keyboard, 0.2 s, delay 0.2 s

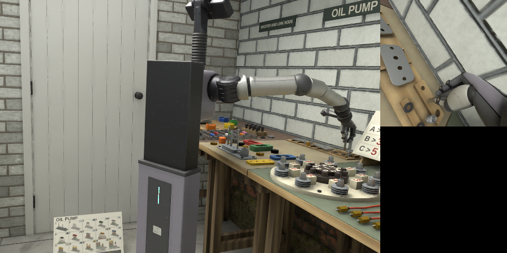R 765 275 1547, 0 100 0, 84 0 55, 1, tips 13 31 104, 18 43 106, 3 47 105, -10 39 103. Base. Camera 1203, 1 16 99, 100 -6 0

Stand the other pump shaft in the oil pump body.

> a47 r7 w11 q3 x1
